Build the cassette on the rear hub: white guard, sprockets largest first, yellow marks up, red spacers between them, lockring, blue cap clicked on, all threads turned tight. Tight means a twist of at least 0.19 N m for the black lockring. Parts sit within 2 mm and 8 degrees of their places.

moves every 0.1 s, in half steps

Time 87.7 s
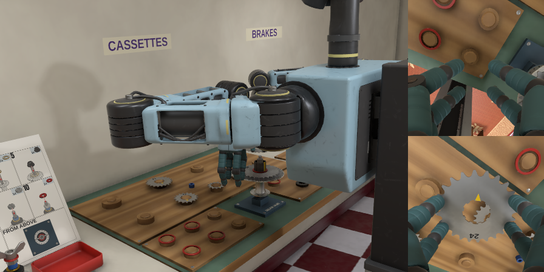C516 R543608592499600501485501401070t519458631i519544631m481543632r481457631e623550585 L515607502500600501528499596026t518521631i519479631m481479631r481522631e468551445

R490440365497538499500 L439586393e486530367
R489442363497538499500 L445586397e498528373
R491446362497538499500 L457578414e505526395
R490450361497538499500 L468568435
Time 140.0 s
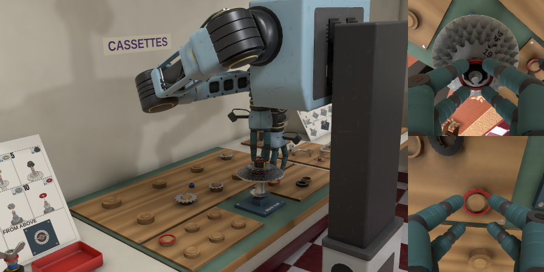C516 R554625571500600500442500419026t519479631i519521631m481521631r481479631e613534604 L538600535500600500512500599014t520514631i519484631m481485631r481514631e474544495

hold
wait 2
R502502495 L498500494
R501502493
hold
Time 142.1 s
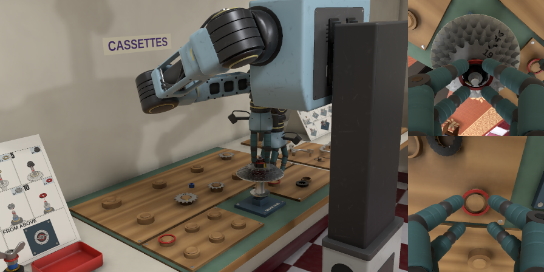C516 R553625571500600500442500419026t519479631i519521631m481521631r481479631e613534604 L538601535500600500512500599014t520514631i519484631m481485631r481514631e474545495

L496502495
L499502492
L501504491
L503504492499500503500t499495498i500510496m500509496r500490496
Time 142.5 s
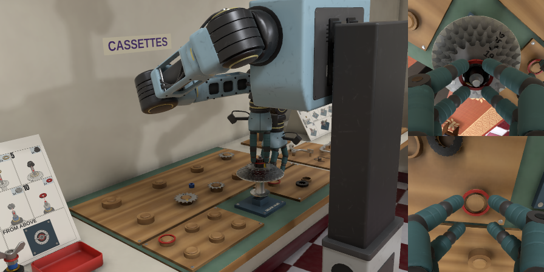C516 R553625571500600500442500419026t519479631i519521631m481521631r481479631e613534604 L538601534500600500512500599014t520514631i519484631m481486631r481515631e474545494

L503506497
L503508497t499494498i500511496m500510496r500489496
Lt499493497i500512495m500511496r500487495
L501504497t499494498i500510496m500509497r500489496
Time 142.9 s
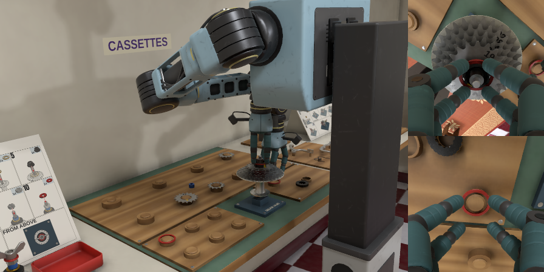C516 R553625571500600500442500419026t519479631i519521631m481521631r481479631e613534604 L538602534499600500512501599014t520515631i519485631m481486631r481515631e475545495

hold
hold
L501510497
L502518495r500490496
L502518495t499497499i500507498m500506498r500493498
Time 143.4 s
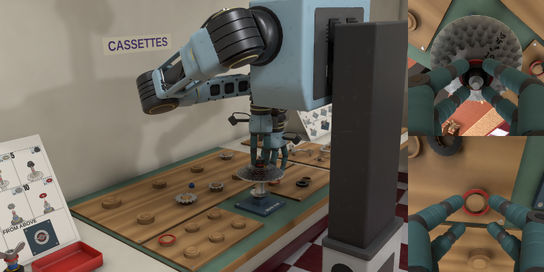C516 R553625571500600500442500419026t519479631i519521631m481521631r481479631e613534604 L538603534499600500512501599014t520514631i519484631m481486631r481515631e475545495

Lt499502500i500501499m500499499r500500499
Lt499505500i500496500m500495500r500505500
Lt499505500i500495500m500494500r500505500
Lt499505500i500495500r500505500
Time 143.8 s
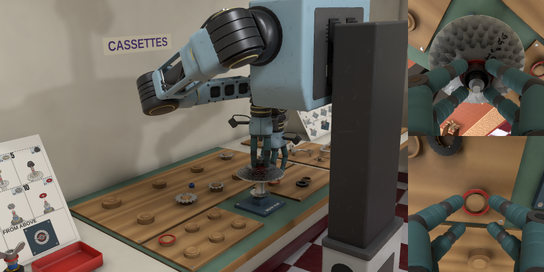C516 R553625571500600500442500419026t519479631i519521631m481521631r481479631e613534604 L538604534499600500512501599020t519519631i519482631m481482631r481518631e475546495

Lt500502500i500498500
L501500497r500501500
L501498497t500501500i500498500m500498500r500502500
L501496497
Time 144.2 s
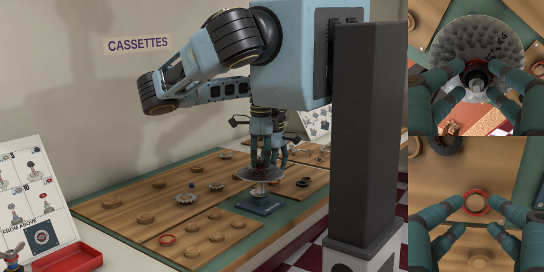C516 R553625571500600500442500419026t519479631i519521631m481521631r481479631e613534604 L538604534499600500512501599026t519521631i519479631m481479631r481521631e475546495

L500496496
hold
hold
L501500497
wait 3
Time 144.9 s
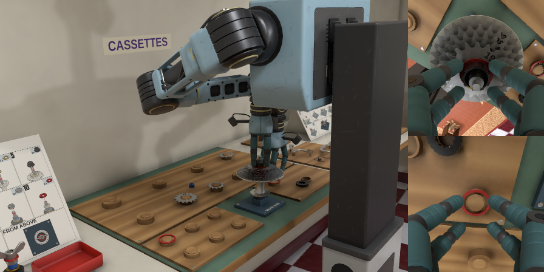C516 R553625571500600500442500419026t519479631i519521631m481521631r481479631e613534604 L538603534499600500512501599027t518522631i519478631m481478631r481522631e475546495

L500480496501500497500t500507500i500494500m500493500r500506500
L497458497t500514500i500486500m500486500r500514500
L473442498
L446444501
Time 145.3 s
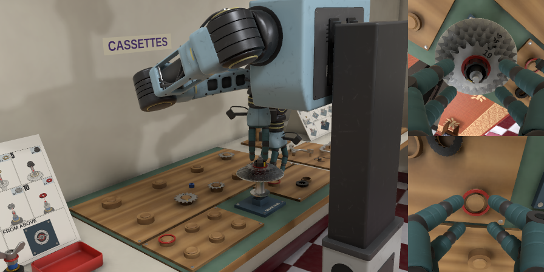C516 R553625571500600500442500419026t519479631i519521631m481521631r481479631e613534604 L536596535500600500512500599051t518534631i519467631m481467631r481533631e473543494

L413466505
L391494505
L379522508
L379540506
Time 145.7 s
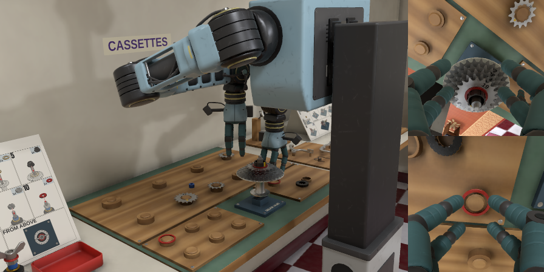C516 R553625571500600500442500419026t519479631i519521631m481521631r481479631e613534604 L518595537500600500512500599055t518535631i519464631m481465631r481536631e464539485

L383554506
L388564507
L391572505
L394578506
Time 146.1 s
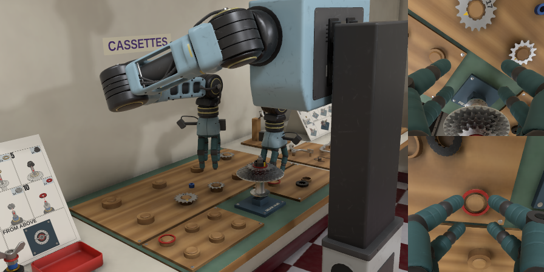C516 R553625571500600500442500419026t519479631i519521631m481521631r481479631e613534604 L500606538501600500512500599055t518535631i519464631m481465631r481536631e459539475

L399582504
L408584504
L428580500
L451570502
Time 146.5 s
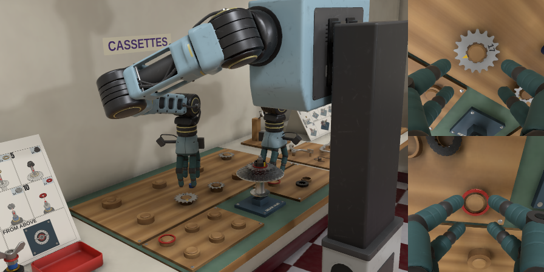C516 R553625571500600500442500419026t519479631i519521631m481521631r481479631e613534604 L485619540500600499512501599055t518535631i519464631m481465631r481536631e458542470

L475548498
hold
hold
hold
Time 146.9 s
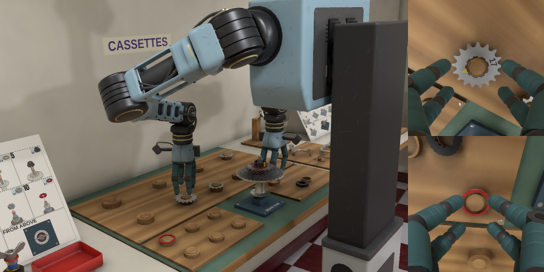C516 R553625571500600500442500419026t519479631i519521631m481521631r481479631e613534604 L482623540500600500512500599055t518535631i519464631m481465631r481536631e459543470

hold
hold
L501500497
L502500499
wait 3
L503514497
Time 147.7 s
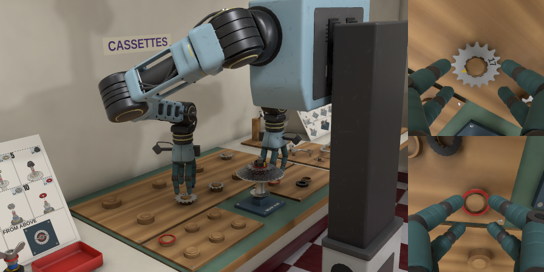C516 R553625571500600500442500419026t519479631i519521631m481521631r481479631e613534604 L483623540500600500512500599055t518535631i519464631m481465631r481536631e459543470

L503528497
L503538497
L501538497
L501528497
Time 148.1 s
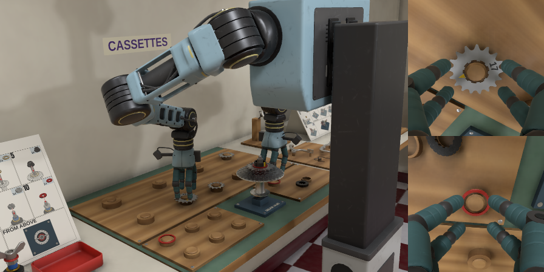C516 R553625571500600500442500419026t519479631i519521631m481521631r481479631e613534604 L483628540500600500512500599055t518535631i519464631m481465631r481536631e461546471

hold
L502508495
hold
hold
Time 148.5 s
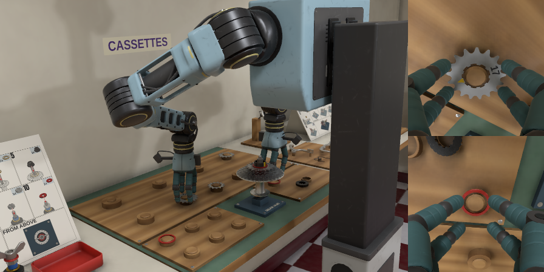C516 R553625571500600500442500419026t519479631i519521631m481521631r481479631e613534604 L483630540500600500512500599055t518535631i519464631m481465631r481536631e461546471

Lt500494500i500506500m500506500r500494500
Lt500488500i500512500m500512500r500488500
Lt500492500i500508500m500508500r500492500
Lt500497500i500505499r500495499
Lt500494499i500510498m500510498r500492498
Lt500492498i500513497m500514497r500488497
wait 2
L501498497
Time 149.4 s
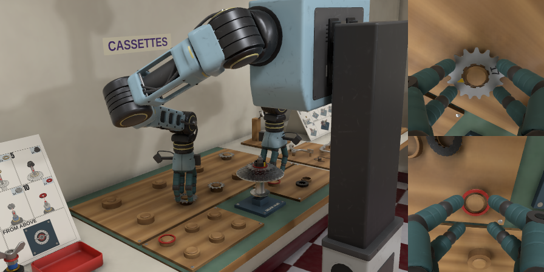C516 R553625571500600500442500419026t519479631i519521631m481521631r481479631e613534604 L483630540500600500512500599045t519530631i519469631m481469631r481529631e461546471

L501494497
L501488497
L505478496
L513460494
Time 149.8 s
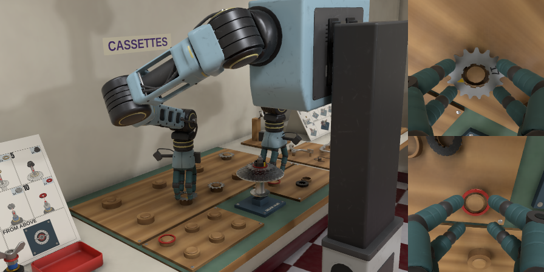C516 R553625571500600500442500419026t519479631i519521631m481521631r481479631e613534604 L483628540500600500512500599045t519530631i519469631m481469631r481529631e461546471

L527440493500496500500
L551422493500486500500
L576412489499476498500
L595408488499468498500
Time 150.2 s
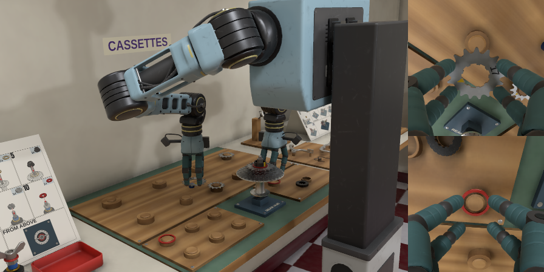C516 R553625571500600500442500419026t519479631i519521631m481521631r481479631e613534604 L491615539500600500503499600045t519530631i519469631m481469631r481529631e459543470

L606410487500464500500
L612414487498458501500
L616420487498456501500
L622426485497454499500
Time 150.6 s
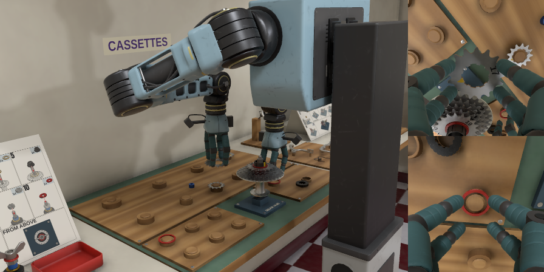C516 R553625571500600500442500419026t519479631i519521631m481521631r481479631e613534604 L509601537500600501480499598045t519530631i519469631m481469631r481529631e461542476

L626434485499454498500
L630450484499456498500
L628466484500462500500
L606494487500472500500
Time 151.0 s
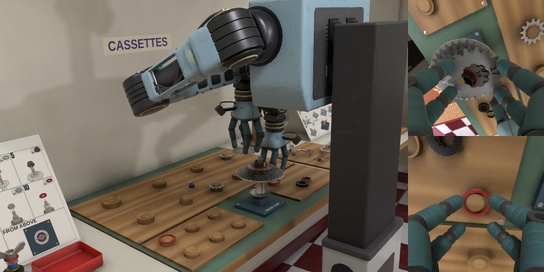C516 R553625571500600500442500419026t519479631i519521631m481521631r481479631e613534604 L530592535500600500457500590045t519530631i519469631m481469631r481529631e469545488

L578520489
L544542492
L519548494
L507536495
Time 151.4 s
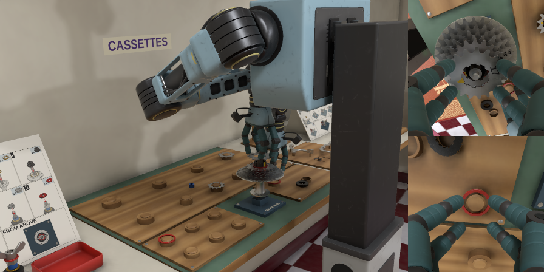C516 R553625571500600500442500419026t519479631i519521631m481521631r481479631e613534604 L538598535500600500453500588045t519530631i519469631m481469631r481529631e475549493

L500520496
hold
hold
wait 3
L500502496
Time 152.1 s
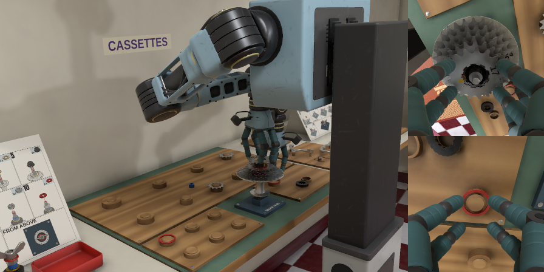C516 R553625571500600500442500419026t519479631i519521631m481521631r481479631e613534604 L538600534500600500453500588045t519530631i519469631m481469631r481529631e475549492

L500504496
hold
hold
hold
R503514497 L503504497500498500500
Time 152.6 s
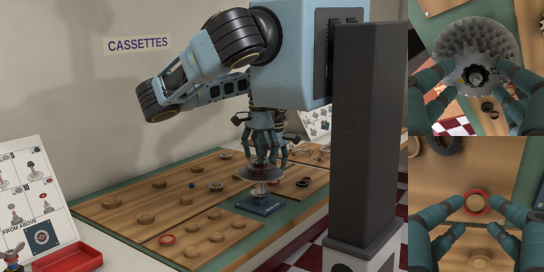C516 R553625571500600500442500419026t519479631i519521631m481521631r481479631e613534604 L537600534500600500453500588045t519530631i519469631m481469631r481529631e475549492

R500528496 L504506498
R502538495 L504508498
R500538496 L503508497
R503528497
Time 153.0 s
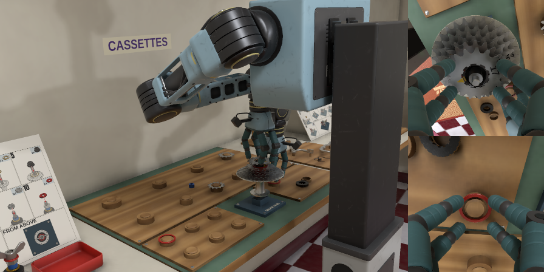C516 R553630571500600500442500419026t519479631i519521631m481521631r481479631e611536604 L538601535500600500452500588045t519530631i519469631m481469631r481529631e476550492

R503516497500500500500 L504504494
L503502497
Rt500505500i500495500m500494500r500505500 L504502500
R501502497m500490500 L500502500
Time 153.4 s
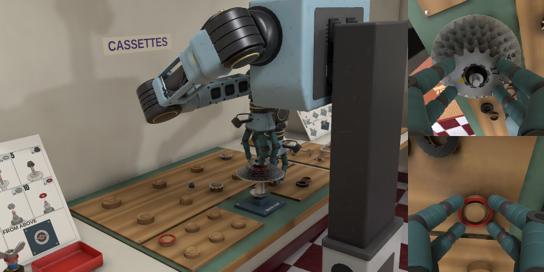C516 R553632571500600500441500419024t519480631i519520631m481521631r481480631e611537604 L538601535500600500452500588045t519530631i519469631m481469631r481530631e476550492

Rt500505500i500495500m500495500r500505500 L498502501
Rt500505500i500495500m500495500r500505500 L497502497
Rt500505500i500495500m500496500r500505500 L498502494
Rt500502499i500498499m500497499r500502499 L499502492
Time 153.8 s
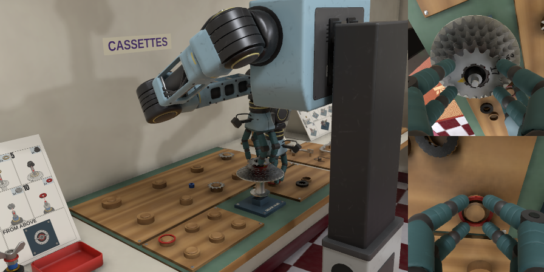C516 R553631571500600500441500419014t519485632i519515631m481516632r481485631e611537604 L538601535500600500452500588045t519530631i519469631m481469631r481529631e475550492

Rt500504498i500494498m500492497r500506498 L501504491
Rt500507496i500489495m500487494r500511495 L502506495
Rt499509497i500487495m500485494r500513495 L503508497
Rt499508497
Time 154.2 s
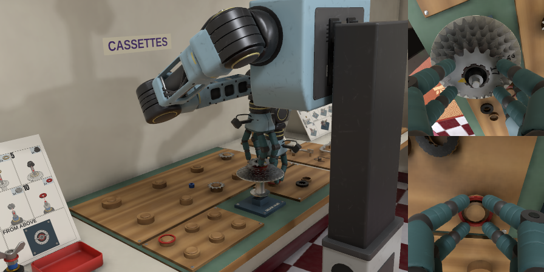C516 R553632571500600500441500419013t520486631i519515631m481515631r481485631e611537604 L538602535500600500452500588045t519530631i519470631m481469631r481530631e475550492

hold
hold
L501508497
L501512497
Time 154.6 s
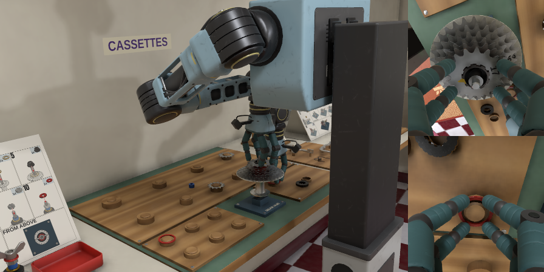C516 R553632571500600500441500419013t519486631i519515631m481515631r481485631e611537604 L538603535500600500452500588045t519530631i519469631m481469631r481530631e476550492

L500512496t500495499i500509498m500510498r500492498
L500508496t499500500i500502500m500502500r500499500
Lt500504500i500497500m500497500r500504500
Li500496500m500496500r500505500
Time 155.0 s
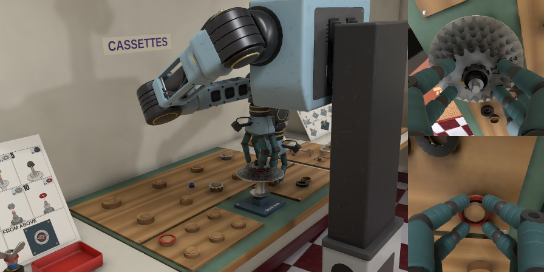C516 R553632571500600500441500419013t519486631i519515631m481515631r481485631e611537604 L538604534500600500452500588047t519532631i519469631m481468631r481531631e476551491

Lt500504500
Lt500502500m500498500
Lr500501500
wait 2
L503498497t500502500i500498500m500498500r500502500
L503496497
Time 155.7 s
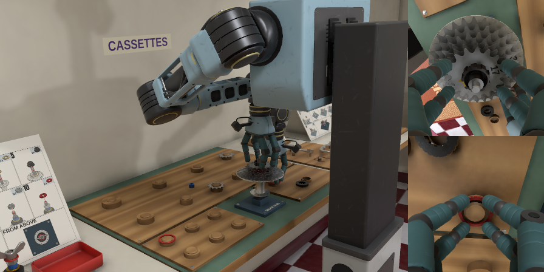C516 R553632571500600500441500419013t519486631i519515631m481515631r481485631e611537604 L538603535500600500452500588054t519536631i519465631m481465631r481535631e476551491

L501494497
hold
hold
hold
R503500497 L502478495
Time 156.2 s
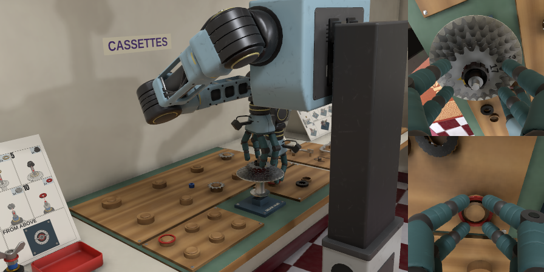C516 R553632571500600500441500419013t519486631i519515631m481515631r481485631e611537604 L538603535500600500452500588056t519536631i519464631m481464631r481536631e476550492

R503496497 L497456493t500494500i500506500m500506500r500494500
R503488497 L477444477t500488500i500512500m500512500r500488500
R502478495 L451450456t500488500i500512500m500512500r500488500
R499456487 L425472436t500498500i500502500m500502500r500498500
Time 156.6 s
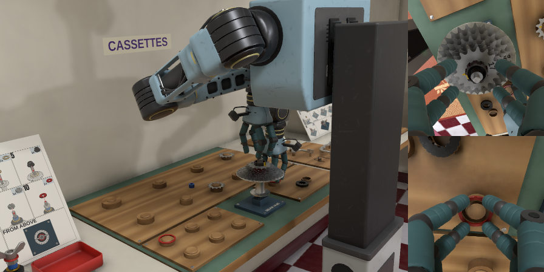C516 R554630571500600500441500419013t520486631i519515631m481515631r481485631e612536604 L535595532500600501452500588038t519527631i519473631m481473631r481527631e472548490

R494432481 L410496421t500496499i500507498m500507498r500493498
R482408464 L401516416t500496500i500504500m500504500r500495500
R472392449 L399528412t500497500i500505499m500505499r500495499
R456388434 L400538414t500495499i500508498m500509498r500492498
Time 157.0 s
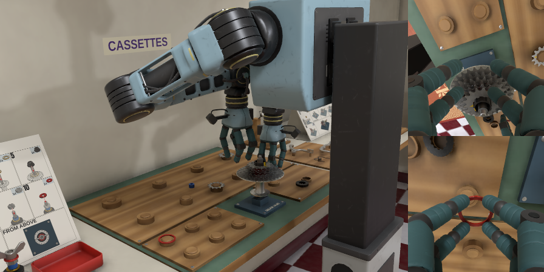C516 R551616566499600500441500419013t520486631i519515631m481515631r481485631e612533605 L519595520501600501452500588029t519523631i519478630m481478631r481522631e460545471

R446392425e403492513 L403546415t500499500i500501500m500502500r500499500
R438402416e378494509 L405550415t500496499i500505499m500505499r500495499
R438410405 L407554416t500500501i500500501m500500501r500500501
R448424389 L409554415i500498501m500497501r500502501
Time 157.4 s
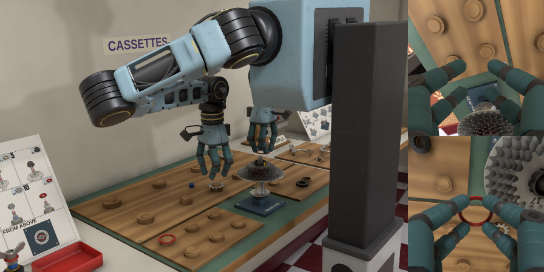C516 R541599554500600500441500419013t519486631i519515631m481515631r481485631e595532607 L503603507501600500452500588022t519520630i519482630m481482630r481518630e455540446

R466444380 L409556415
R491480393 L411558414
R508514418 L414560415
R514540451 L416560416
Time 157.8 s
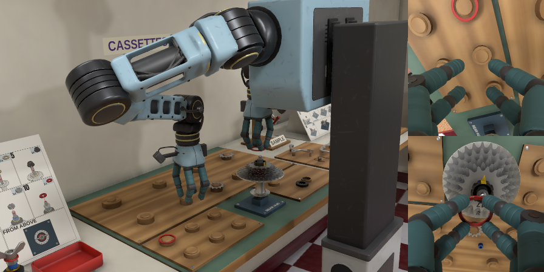C516 R537593537500600501441501419013t519486631i519515631m481515631r481485631e576536602 L487612493501600501452500588025t519521631i519479631m481479631r481521631e459533425

R512550477 L422562420
R508538492 L436562436
L454558452
L475540472
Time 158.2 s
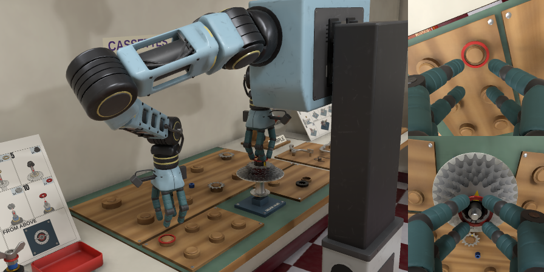C516 R538599534500600500441500419013t519486631i519515631m481515631r481485631e574540600 L475622482501600500452500588026t519521631i519479631m481479631r481521631e463529415

R502504499
L500508496
hold
hold
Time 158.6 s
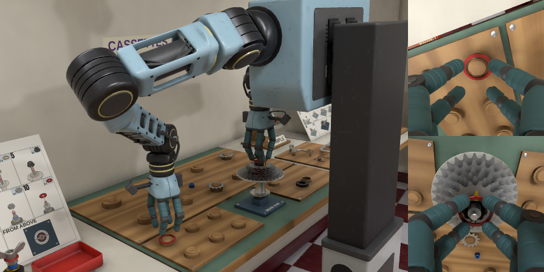C516 R538600534500600500442500419013t519486631i519515631m481515631r481485631e575540600 L474625480500600500452500588026t519521631i519479631m481479631r481521631e463529415

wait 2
R504502500
L505500502
hold
R504502500
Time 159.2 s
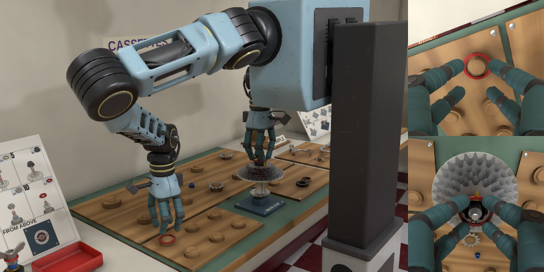C516 R538600534500600500442500419013t519486631i519515631m481515631r481485631e575540600 L474625481500600500452500588026t519521631i519479631m481479631r481521631e463529415

L504502500
hold
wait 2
R504506498
R504510498503500501500
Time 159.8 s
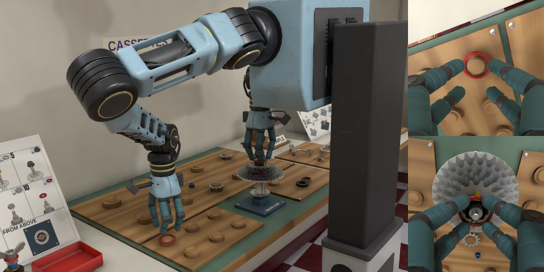C516 R538600534500600500441500419013t519486631i519515631m481515631r481485631e575540600 L474625481500600500452500588026t519521631i519479631m481479631r481521631e463529415

R504510498
R503508497
R505506496
R507506497
